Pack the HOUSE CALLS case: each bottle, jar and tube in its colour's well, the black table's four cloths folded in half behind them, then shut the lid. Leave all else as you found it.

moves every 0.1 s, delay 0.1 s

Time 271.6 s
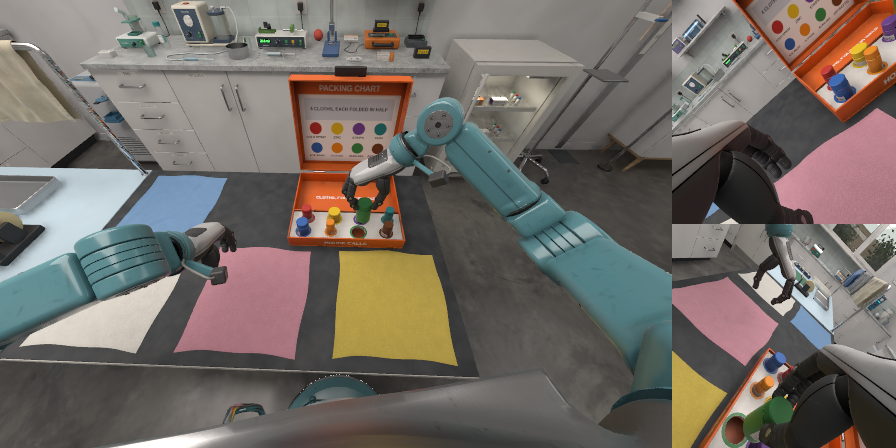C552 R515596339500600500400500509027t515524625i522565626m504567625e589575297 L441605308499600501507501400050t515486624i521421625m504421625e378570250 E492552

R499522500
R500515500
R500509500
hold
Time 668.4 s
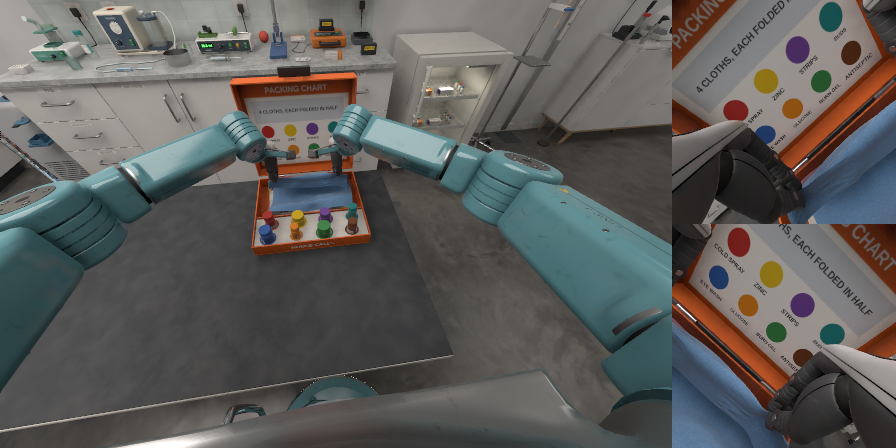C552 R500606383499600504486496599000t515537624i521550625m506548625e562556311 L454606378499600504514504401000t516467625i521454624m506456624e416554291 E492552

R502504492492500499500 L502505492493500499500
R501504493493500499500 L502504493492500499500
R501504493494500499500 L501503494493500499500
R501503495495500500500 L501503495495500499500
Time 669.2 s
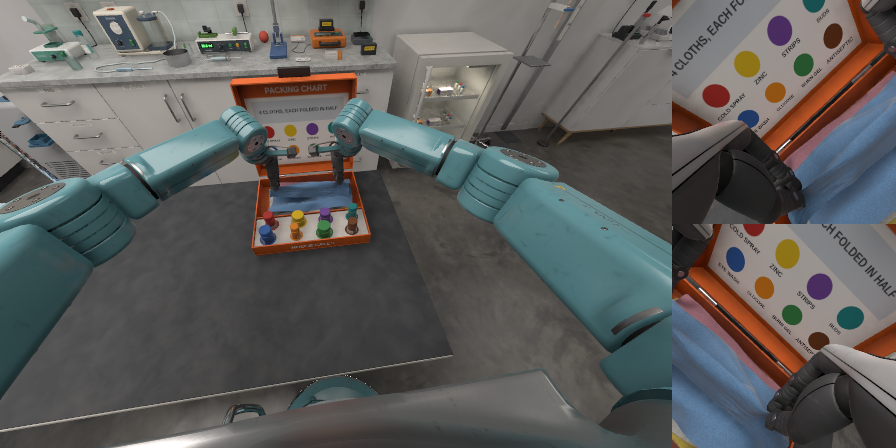C552 R502608378501599488486512598000t515537624i521550625m506548625e560556312 L456609372501599488514488402000t516467625i521454624m506457624e419554292 E492552

hold
hold
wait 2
R500500500499500499500 L500500499499500500500
R500500500498500499500 L500500499498500500500
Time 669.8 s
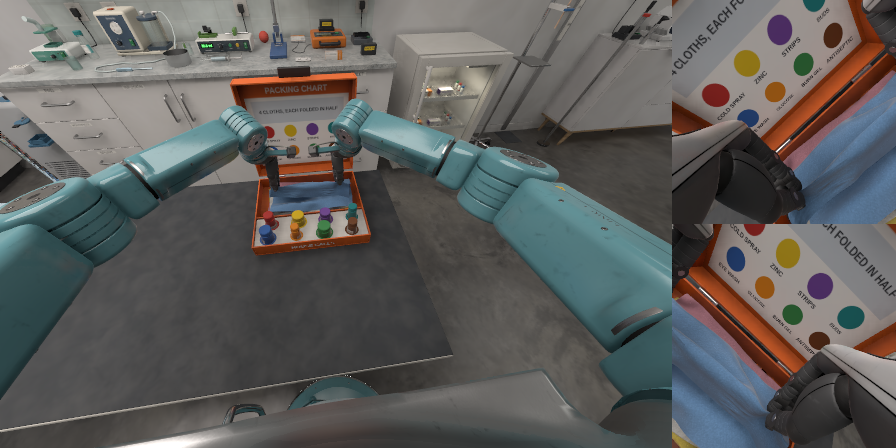C552 R502609377502599488486512598000t515537624i521550625m506548625e560556312 L456609372502599488514488402000t516467625i521454624m506457624e419554292 E492552

R500499499497499500500 L500500499497500499500
R500499499495499500500 L500500499496500499500
R500500499495500499500 L500500498495500499500
R500500499495500499500 L500500498494500499500
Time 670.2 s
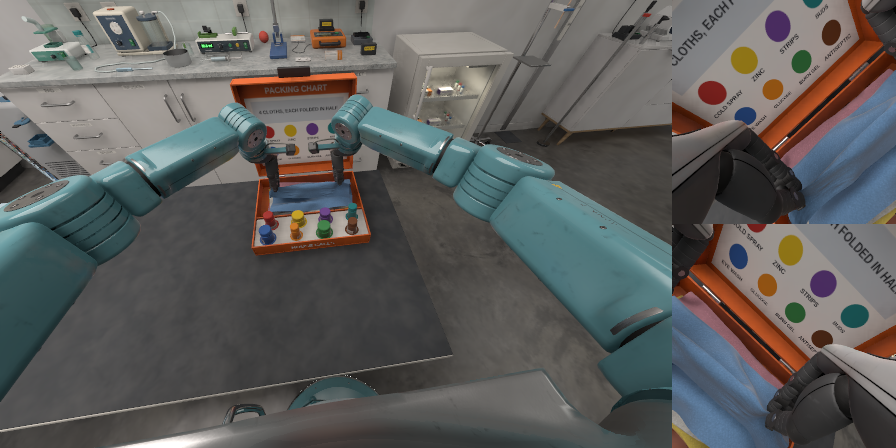C552 R502608377502598482486518597000t515537624i521550625m506548625e558555312 L456609371503598483514483403000t516467625i521454624m506457624e420554293 E492552

R501500499495500499500 L501500499494500500500
R501500498494500499500 L501500499495500500500
R500500498494500499500 L501501498495501499500
R500501498495500499500 L499501498495500499500
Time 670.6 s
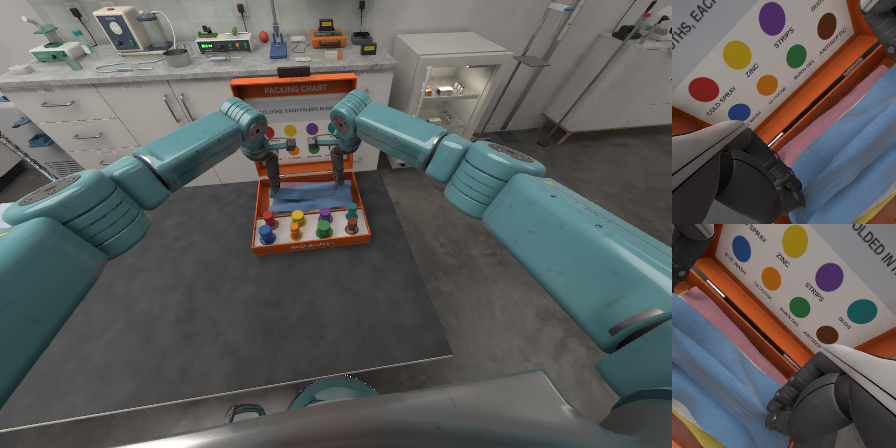C552 R502608376504597474486526596000t515537624i521550625m506548625e554554312 L456609370504597475514475404000t516467625i521454624m506457624e424553294 E492552

R500502498495500499500 L500502498494500499500
R501505498495500499500 L500505498495500500500
R500507499496500499500 L500507499496500500500
R500508500 L500508499
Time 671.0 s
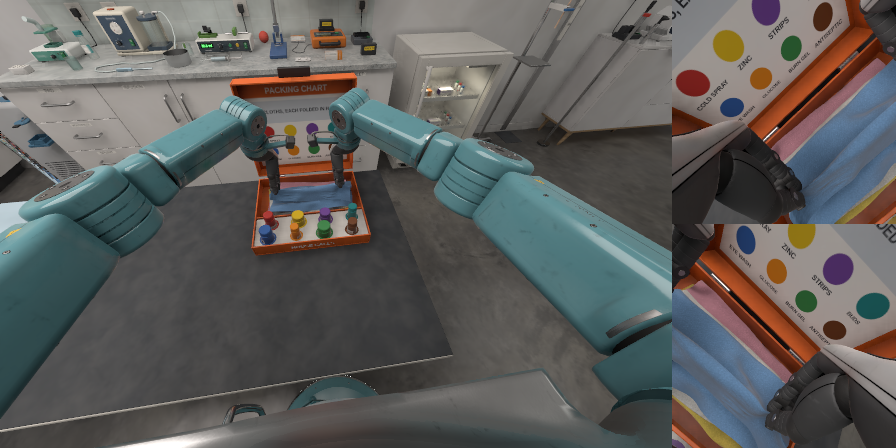C552 R502610375505594467487533593000t515537624i521550625m506548625e550553312 L456610369504594468513467406000t516467625i521454624m506457624e428552295 E492552

R500507500 L500507500
R501505500500500500500 L500505500
R500504500 L500503500
L500502500
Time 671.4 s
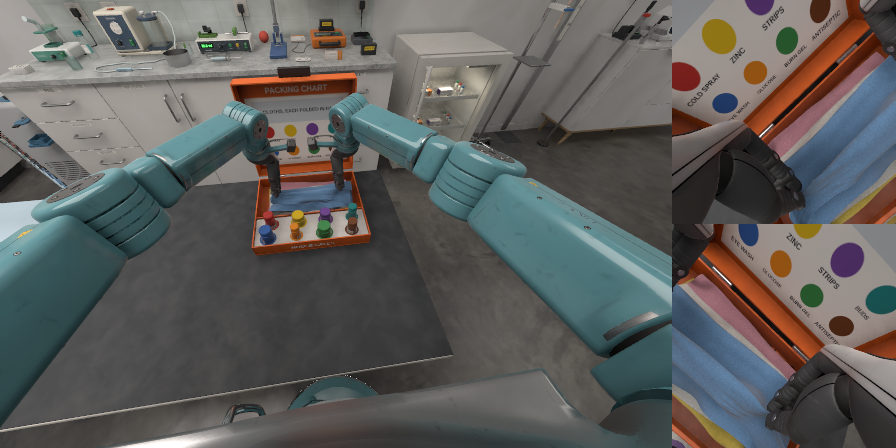C552 R502612375505594466487534593000t515537624i521550625m506548625e548553311 L456613369505594466513466407000t516467625i521454624m506457624e430553295 E492552

hold
hold
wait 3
R500500501 L499501501
R500501502501500501500 L499501502501500500500
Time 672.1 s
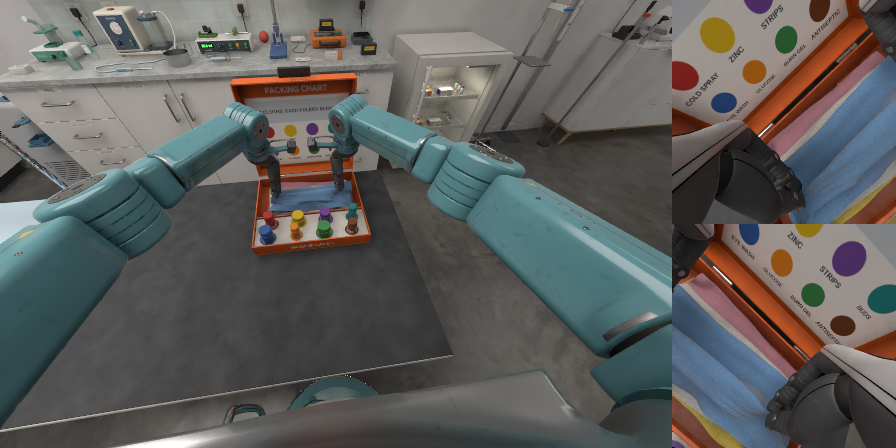C552 R502613375505594466487534593000t515537624i521550625m506548625e548554311 L456613369504594467513466407000t516467625i521454624m506457624e430553295 E492552

R500502503 L499502503
R500503504502500500500 L499503504502500500500
R499504504503500500500 L500504505502500500500
R499505504503500501500 L499505504503500500500
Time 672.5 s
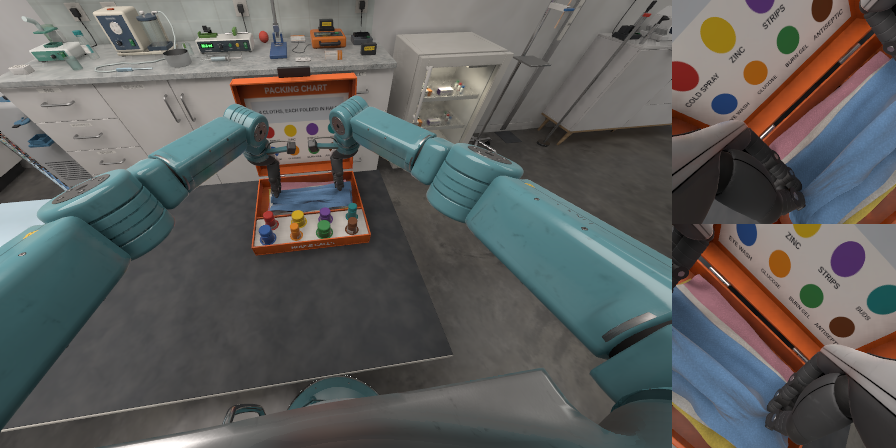C552 R502614376505595468486532594000t515537624i521550625m506548625e547554311 L456614371505595469513468406000t516467625i521454624m506457624e431553295 E492552

R500505504503500501500 L500505504503500500500
R500505504503500500500 L499505504504500500500
R500506503504500500500 L499506503504500501500
R500506502504500501500 L499506502503500501500
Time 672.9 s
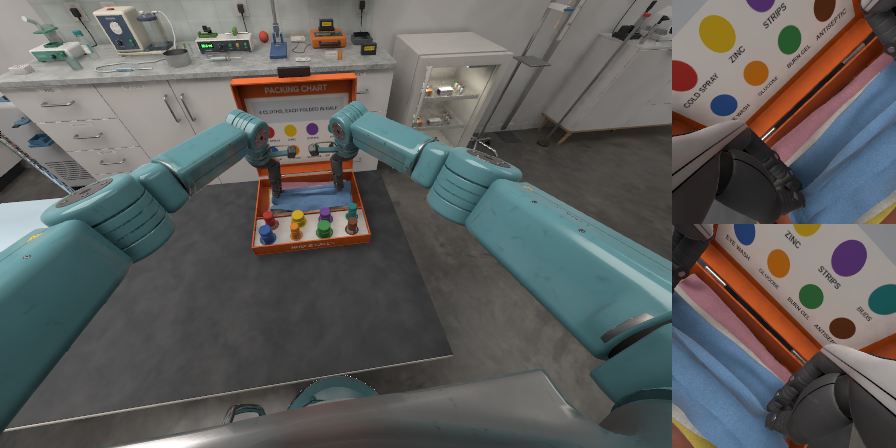C552 R501616378504596473486528595000t515537624i521550625m506548625e548555311 L455616372504596473513473405000t516467625i521454624m506457624e431555295 E492552

R500506501503500501500 L500506501502500500500
R500505501 L500506501502500500500
R500504501502500500500 L500505501502500500500
L500503500
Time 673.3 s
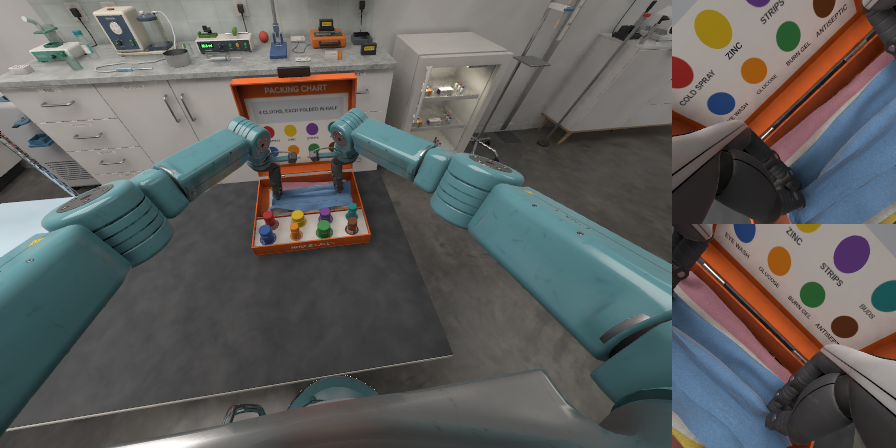C552 R501618379503597476486524596000t515537624i521550625m506548625e550557311 L455619373504597476513476404000t516467625i521454624m506457624e430557294 E492552

R500502500 L500502500501500500500
hold
hold
hold
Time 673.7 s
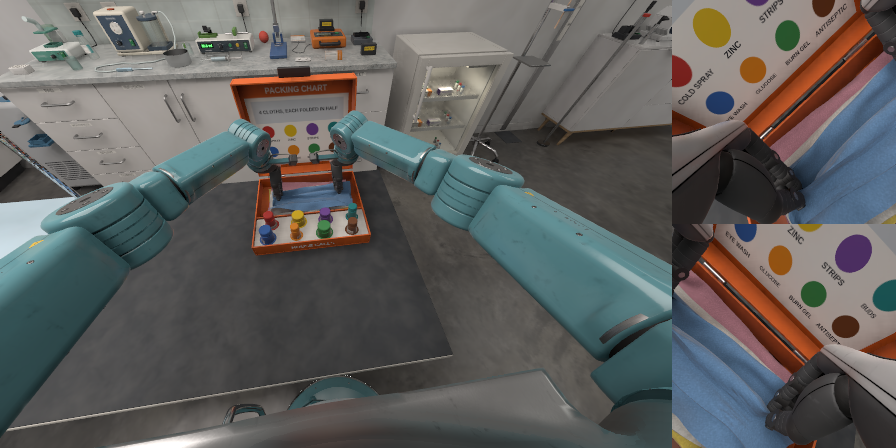C552 R501619379503597478486523596000t515537624i521550625m506548625e550558310 L455620373504597478513477404000t516467625i521454624m506457624e429557294 E492552

hold
L500499500
R500499500
R500497500499500500500 L500498499499500500500
R501496499498500500500 L500496499498500500500
R500496498498500499500 L500495498498500501500
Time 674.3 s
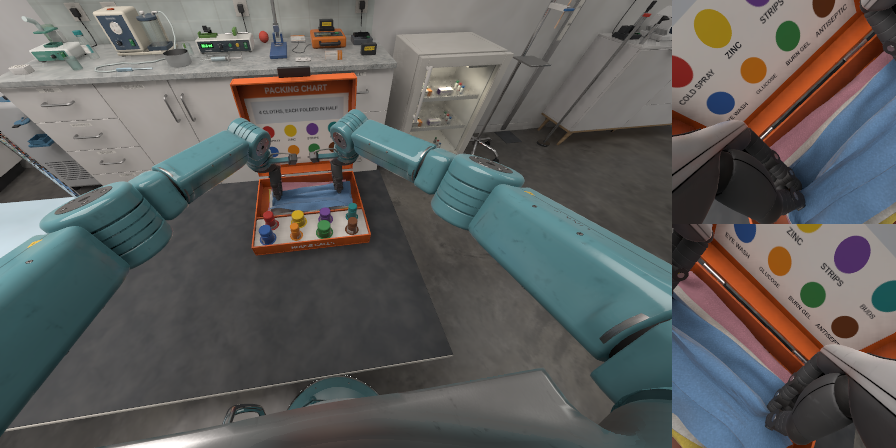C552 R501618379503597477486524596000t515537624i521550625m506548625e550558310 L455619373504597477514476404000t516467625i521454624m506457624e429557294 E492552

R501497498498501499500 L500495497498500501500
R501497497 L500496495498500500500
R500498496499500500500 L501497494
R501499495498500500500 L501498493499500500500
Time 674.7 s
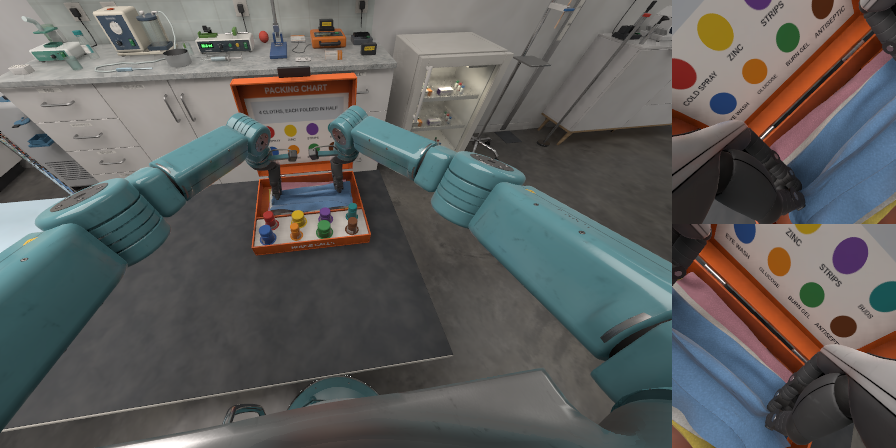C552 R502617378503597474487526596000t515537624i521550625m506548625e550557311 L456617371503597474514474404000t516467625i521454624m506457624e429556294 E492552

R501499495 L501499493499500500500
R501500495501500500500 L500500494500500500500
R500501495502500500500 L500500494502500500500
R500501495503500500500 L501500494503500500500e486500497
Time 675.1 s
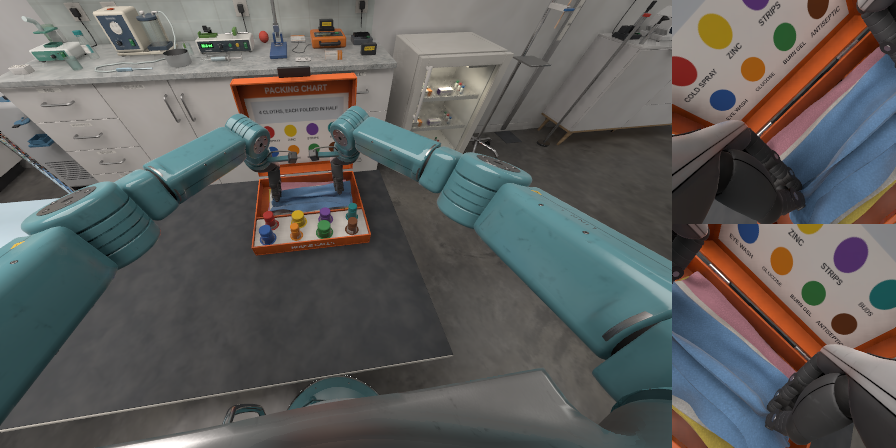C552 R502616375503597474487526596000t515537624i521550625m506548625e552557311 L456617369503597474514474404000t516467625i521454624m506457624e425557293 E492552

R500502495503500500500e512501500 L500501495503500500500
R501502496503500501500 L500501496503500500500
R501502498 L500502497
R500502498501500500500 L500502498501500500500
